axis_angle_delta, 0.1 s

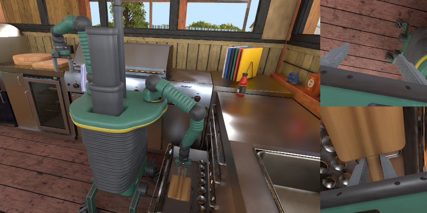R 53 -424 182, -1 0 -100, -2 100 0, 30. L 135 498 850, 0 0 -100, 0 -100 0, 110. Base. Camera -933 -470 1154, 89 21 -41, 24 -97 3

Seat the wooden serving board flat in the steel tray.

right position: 0.0 0.0 -2.0; rotation: -0.03 1.00 0.08 0.4; gripper: 0.0
left position: 0.0 0.0 -2.1; rotation: -0.67 0.74 -0.03 0.1
base: 0.0 0.0 0.0
